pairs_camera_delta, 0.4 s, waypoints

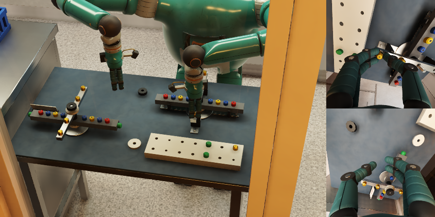R -160 -89 1844, 4 74 67, 16 65 -74, 18, tips 0 -18 145, 12 17 146, -12 18 147. L 104 11 1796, 4 74 68, -7 -67 74, 7, tips 0 13 145, 12 -11 146, -12 -12 146. Base. Camera 1303, -4 -75 -66

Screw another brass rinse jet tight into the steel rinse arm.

R: position x=+0 y=+0 z=+0 thumb thumb_x=+0 thumb_y=+1 thumb_z=+0 index index_x=+0 index_y=+0 index_z=+0 middle middle_x=+0 middle_y=+0 middle_z=+0 | L: position x=+2 y=+1 z=+1 rotation rx=+1.6 ry=+37.3 rz=+32.8 grip=-7 thumb thumb_x=+0 thumb_y=-2 thumb_z=-1 index index_x=+0 index_y=+2 index_z=-1 middle middle_x=+0 middle_y=+2 middle_z=-1 | base forward=+0 left=+0 turn_left=+0.0
